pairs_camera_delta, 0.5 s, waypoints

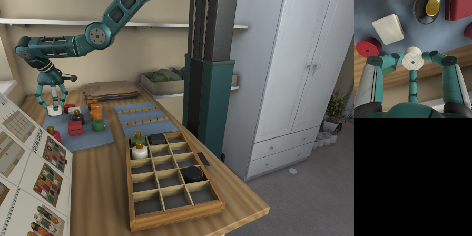R -527 -54 875, -7 94 33, -38 28 -88, 46, tips 0 -31 152, 27 16 152, -28 16 152. Base. Camera 1179, 3 -91 -42

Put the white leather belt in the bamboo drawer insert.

position x=-11 y=+4 z=-17 rotation rx=-6.8 ry=+14.8 rz=+11.1 grip=-15 thumb thumb_x=+0 thumb_y=+11 thumb_z=-3 index index_x=-11 index_y=-7 index_z=-4 middle middle_x=+14 middle_y=-8 middle_z=-5 | base forward=+0 left=+0 turn_left=+0.0
